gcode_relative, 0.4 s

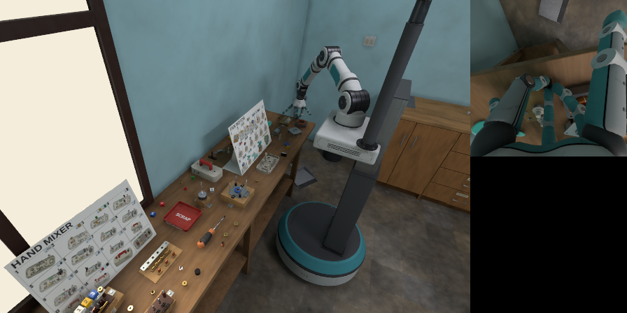R 463 -476 34, 0 0 -100, -43 90 0, 9, tips 0 -11 146, 107 -35 134, 8 11 146, -7 11 147, -102 -33 138. Base. Camera -33 1290 958, 41 -69 -60, -85 -52 2

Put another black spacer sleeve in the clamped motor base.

G91 G1 X-0.4 Y1.5 Z40.9 A0.0 B0.0 C0.0 S0.0
